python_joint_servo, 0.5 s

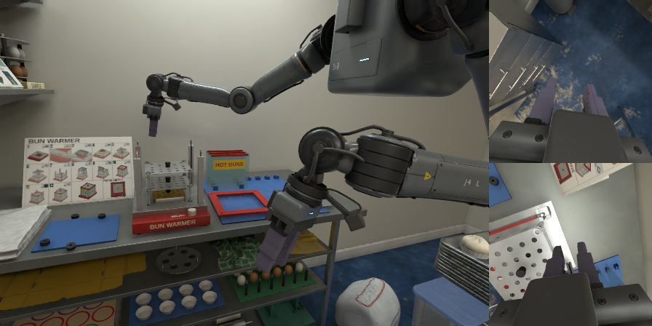R joints 48 22 12 52 -17 -91 -14, 658 -538 314, 16 -17 -97, 10 -98 19, 22. L joints -33 4 3 137 -37 -82 -9, 296 224 208, 34 0 -94, -67 -70 -25, 42. Torso joints 664. Base. Camera 402 621 482, -12 -96 -25, -99 11 5
right.servo_j([0.832, 0.383, 0.217, 0.903, -0.292, -1.583, -0.247])
right.gripper.move(0.022)
left.servo_j([-0.580, 0.062, 0.059, 2.387, -0.639, -1.432, -0.154])
left.gripper.move(0.042)
torso.move(0.664)
base.move(0.000, 0.000, 0.000)

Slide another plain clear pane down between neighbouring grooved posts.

right.servo_j([0.793, 0.399, 0.484, 0.936, -0.028, -1.601, 0.028])
left.servo_j([-0.579, 0.064, 0.058, 2.386, -0.638, -1.432, -0.152])
